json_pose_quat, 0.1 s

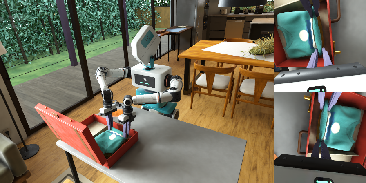R 572 -30 836, 17 13 -98, 98 0 17, 9. L 572 119 835, 17 -4 -98, -98 0 -17, 20. Base. Camera 1317 820 1672, -71 -55 -45, -58 81 -7
{"right": {"position": [0.572, -0.030, 0.836], "rotation": [0.017, 0.700, 0.706, 0.106], "gripper": 0.009}, "left": {"position": [0.572, 0.119, 0.835], "rotation": [0.047, -0.701, 0.707, -0.075], "gripper": 0.020}, "base": [0.000, 0.000, 0.000]}

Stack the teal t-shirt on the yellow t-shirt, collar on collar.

{"right": {"rotation": [0.015, 0.700, 0.706, 0.104], "gripper": 0.020}, "left": {"rotation": [0.045, -0.705, 0.704, -0.078]}}
